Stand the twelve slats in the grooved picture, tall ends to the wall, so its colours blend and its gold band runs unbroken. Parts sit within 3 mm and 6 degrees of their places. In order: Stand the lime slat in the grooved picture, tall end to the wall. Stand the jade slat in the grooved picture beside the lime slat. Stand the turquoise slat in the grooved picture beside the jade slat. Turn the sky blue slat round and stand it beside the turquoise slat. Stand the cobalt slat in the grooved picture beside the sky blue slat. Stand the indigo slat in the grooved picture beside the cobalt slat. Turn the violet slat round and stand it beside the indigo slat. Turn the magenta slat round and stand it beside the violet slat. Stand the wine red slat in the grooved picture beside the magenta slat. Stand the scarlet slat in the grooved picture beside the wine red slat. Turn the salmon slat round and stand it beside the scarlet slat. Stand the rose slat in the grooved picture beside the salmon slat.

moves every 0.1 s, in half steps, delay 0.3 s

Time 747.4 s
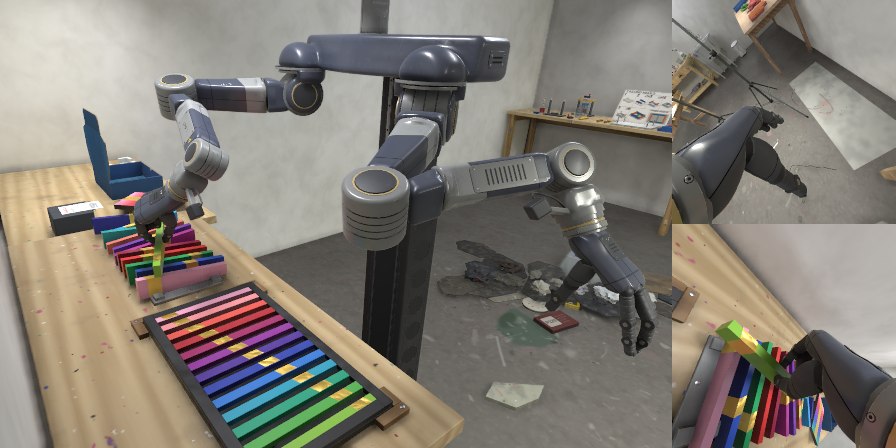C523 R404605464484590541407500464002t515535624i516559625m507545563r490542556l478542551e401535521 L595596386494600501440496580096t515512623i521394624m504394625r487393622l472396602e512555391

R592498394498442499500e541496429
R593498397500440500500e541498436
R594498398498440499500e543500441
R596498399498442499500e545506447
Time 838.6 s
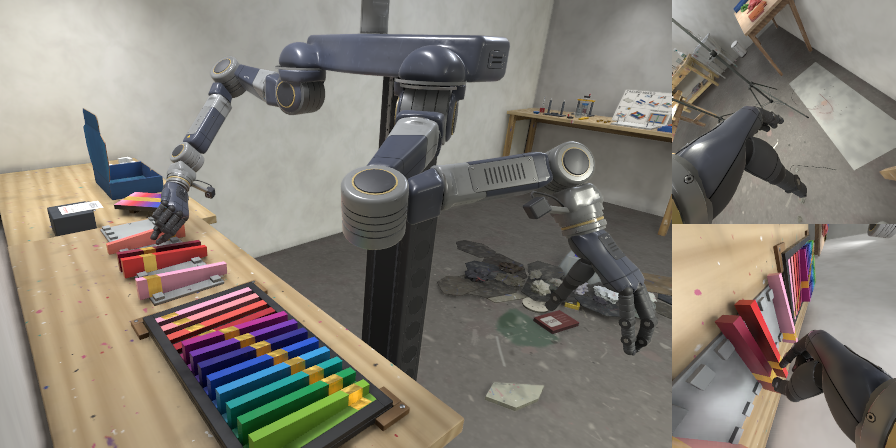C523 R390617492446571455564500423008t515531624i516564625m506543574r490540566l478539560e418528589 L595597386494600501440496580096t515512623i521394624m504394625r487393622l472396602e512555391

hold
hold
hold
R501498498
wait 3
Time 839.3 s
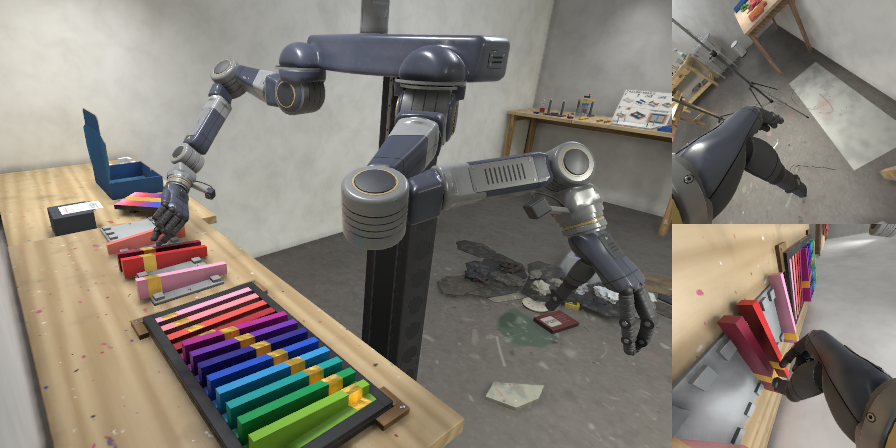C523 R390617492446571455563500423008t515531624i516564625m506543574r490540566l478539560e418528589 L595597386494600501440496580096t515512623i521394624m504394625r487393622l472396602e512555391

R502508501499500502500
R500518500
R500524500
R502524501
R502518501
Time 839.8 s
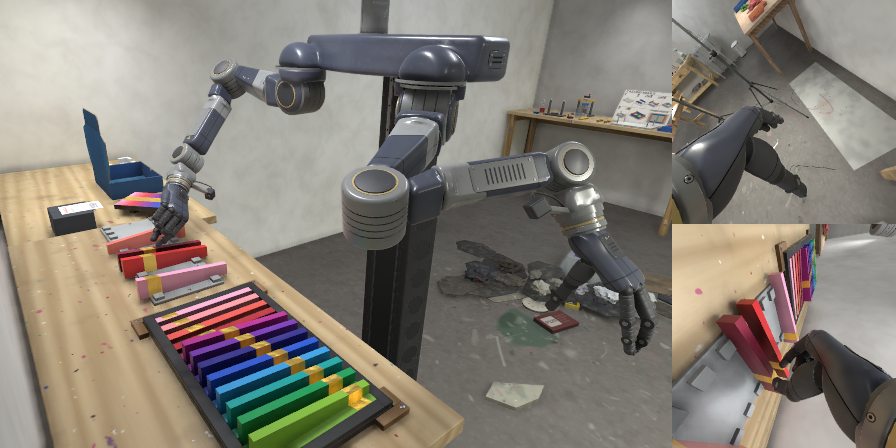C523 R389618491445570455563500423008t515531624i516564625m506543574r490540566l478539560e418531589 L595597386494600501440496580096t515512623i521394624m504394625r487393622l472396602e512555391

R502508501
hold
R502500501
hold
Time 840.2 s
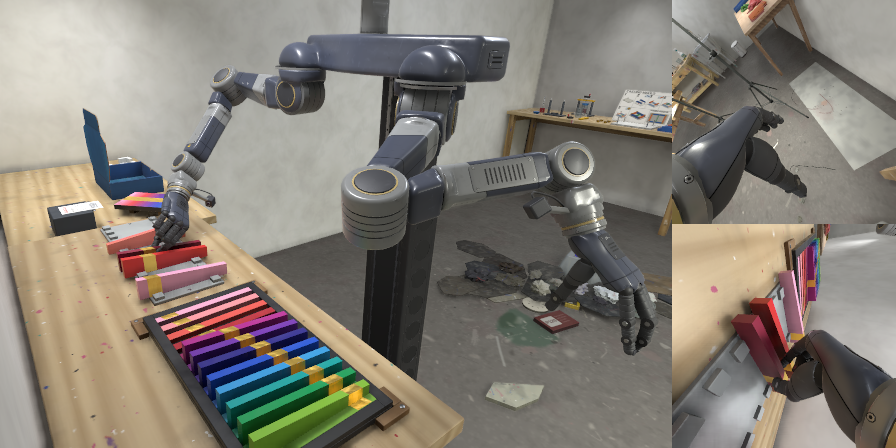C523 R389623491445570455563500423008t515531624i516564625m506543574r490540566l478539560e417535588 L595597386494600501440496580096t515512623i521394624m504394625r487393622l472396602e512555391

hold
hold
hold
R502496505
R502492510
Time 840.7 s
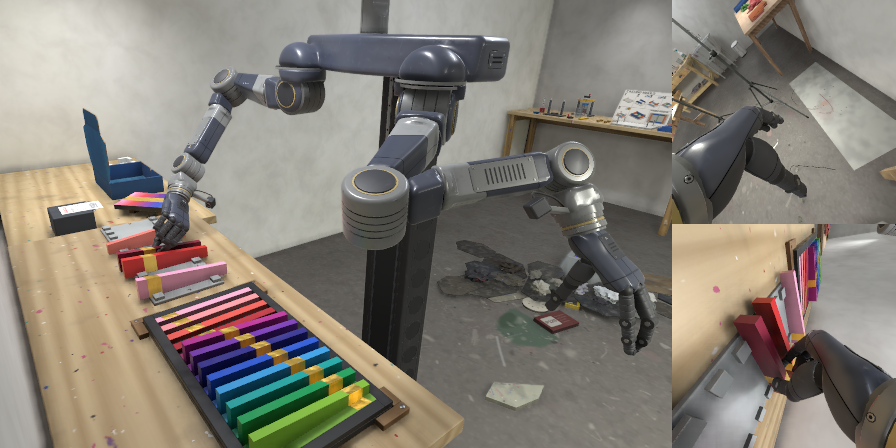C523 R389623491445570455563500423008t515531624i516564625m506543574r490540566l478539560e417535588 L595597386494600501440496580096t515512623i521394624m504394625r487393622l472396602e512555391

R501494507500502500500
hold
hold
hold
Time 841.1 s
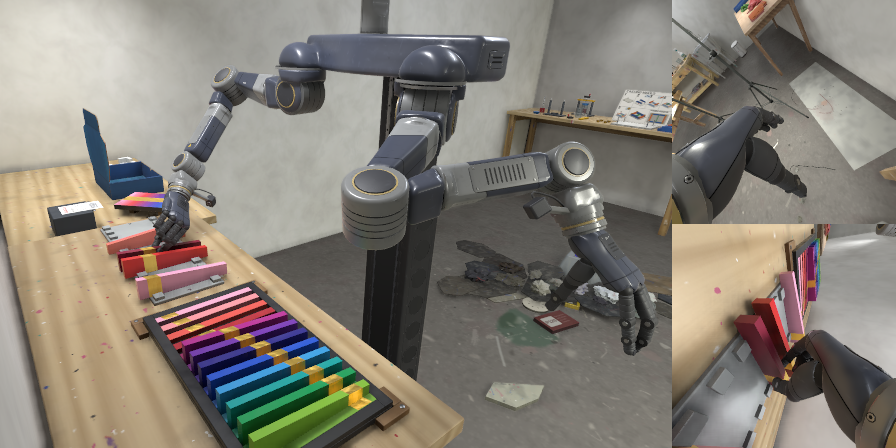C523 R389622492445570455563500422008t515531624i516564625m506543574r490540566l478539560e418534589 L595597386494600501440496580096t515512623i521394624m504394625r487393622l472396602e512555391

Rt500504500i500497500
Rt500505500i500496500
Rt500505500
Rt500505500i500496500
Rt500503499i500497499
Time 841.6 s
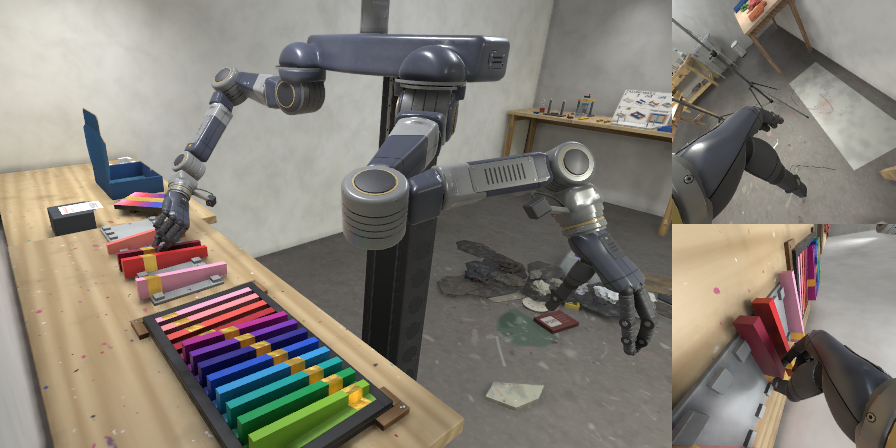C523 R389622492445570456563500422005t515532625i516563625m506543574r490540566l478539560e418534589 L595597386494600501440496580096t515512623i521394624m504394625r487393622l472396602e512555391

Rt501506498i501493498m500500498r500501498l501501498
Rt501510496i502489496m501500497r500500497
Rt501511496l501500497
R501496503t500511496i501489496m500500497r500500497l500500497
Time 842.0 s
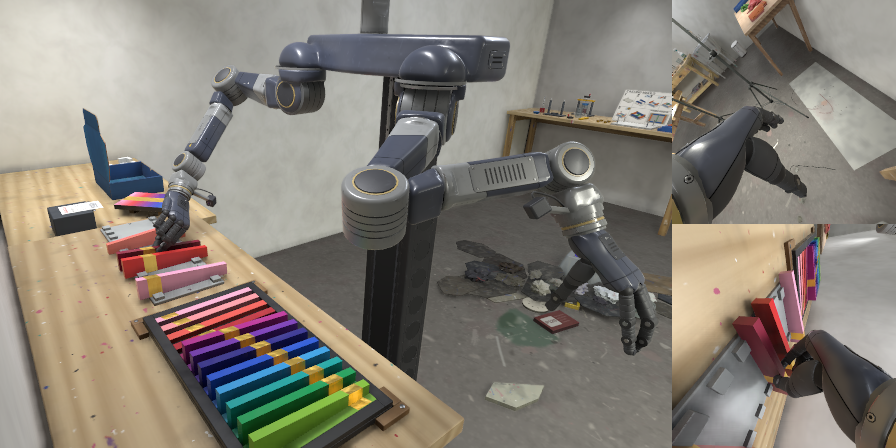C523 R389622492445570456563500422002t515535625i516561626m506543574r490540566l478539560e418534589 L595597386494600501440496580096t515512623i521394624m504394625r487393622l472396602e512555391

R501486503m500500497r500500497
R502472501m500500497r500500497l500500498
R502446501t501511497m500500497r500500497l501501498
R503424499
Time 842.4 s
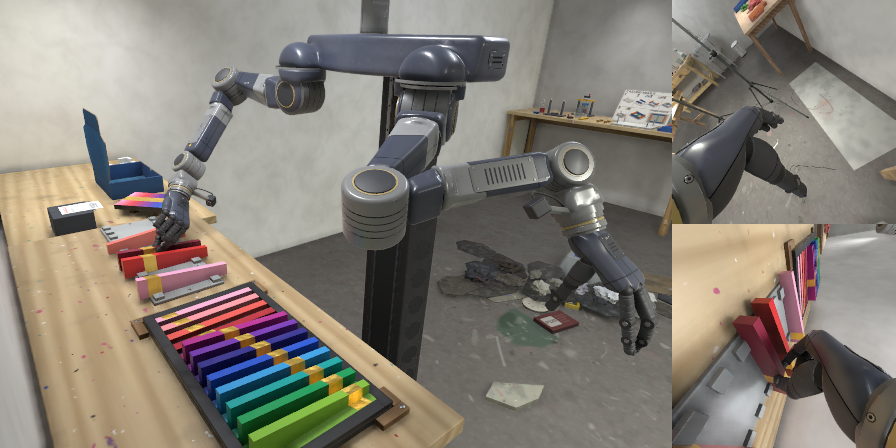C523 R389621492445571455563500422001t515536624i516560625m506543570r490540562l479539556e418533589 L595597386494600501440496580096t515512623i521394624m504394625r487393622l472396602e512555391

R506434492m500500497r500501497l500501498
R513454479
R526476453m500500497l500500498
R541492424m500501498r499501498l500501498
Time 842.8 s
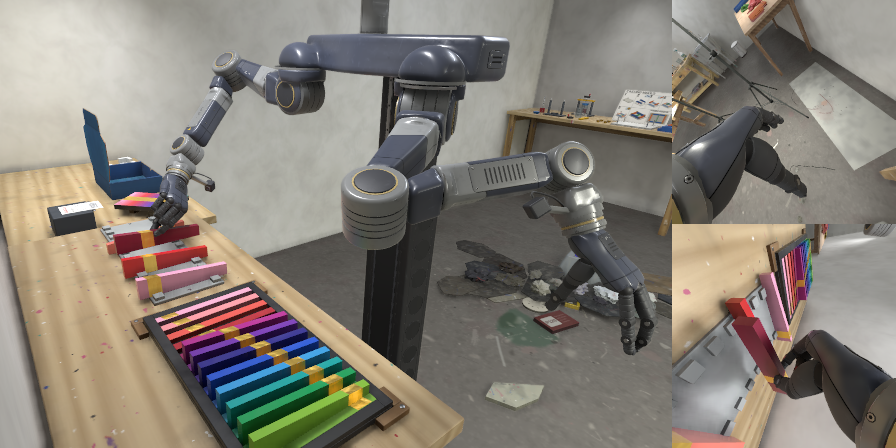C523 R389609492445570456563500422001t515536624i516560625m507544567r491540559l479540554e419523589 L595597386494600501440496580096t515512623i521394624m504394625r487393622l472396602e512555391

R553500404
R561500392
R569498389m500501499r500502499
R574498394
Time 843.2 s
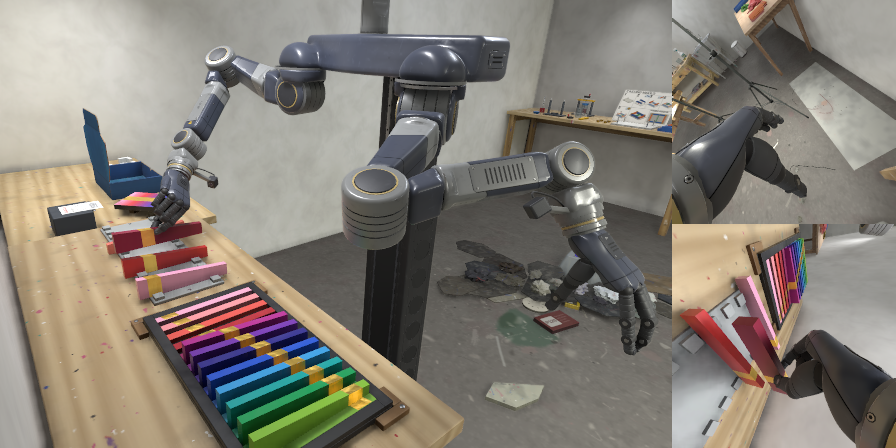C523 R396605479445571456563500422001t515536624i516560625m507544564r490541557l479541551e415520584 L595597386494600501440496580096t515512623i521394624m504394625r487393622l472396602e512555391

R578498398
R583498403
R587498407e480546385
R591498409498498499500e492540379
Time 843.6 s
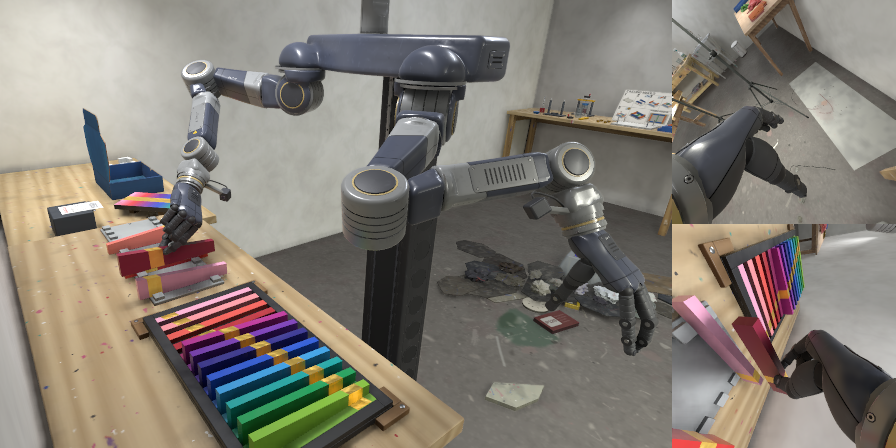C523 R411605455445571456563500422002t515536624i516560625m507545563r490543556l478542551e404530565 L595597386494600501440496580096t515512623i521394624m504394625r487393622l472396602e512555391

R596498412e505540375
R597500419e519538373
R589508431e528542391
R574520443e533546413
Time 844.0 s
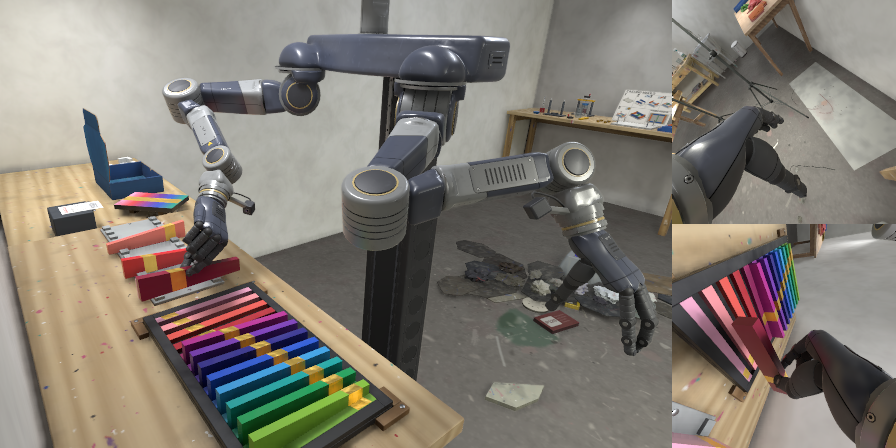C523 R433605431445571455563500423002t515536624i516560625m507545563r490543556l478542551e400542532 L595597386494600501440496580096t515512623i521394624m504394625r487393622l472396602e512555391

R549542464e530550446
R524554483
R508542497
R503522504
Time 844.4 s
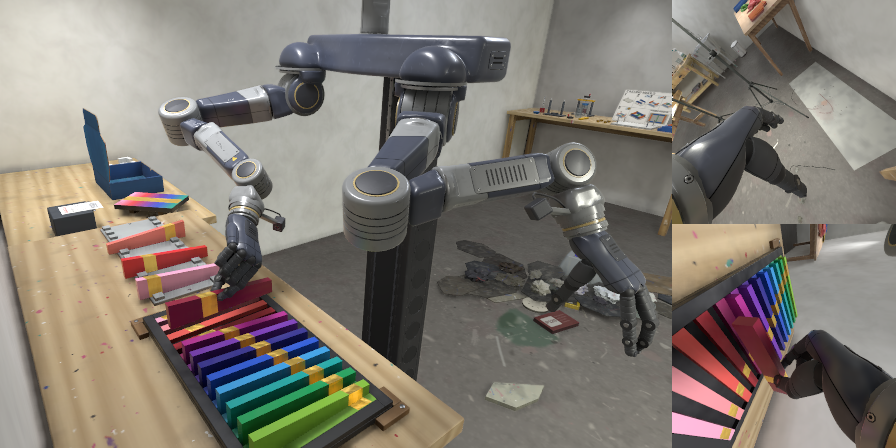C523 R450611417445571456563500422002t515536624i516560625m507545563r490543556l478542551e406552512 L595597386494600501440496580096t515512623i521394624m504394625r487393622l472396602e512555391

R500510504
R501504503
hold
R501500503
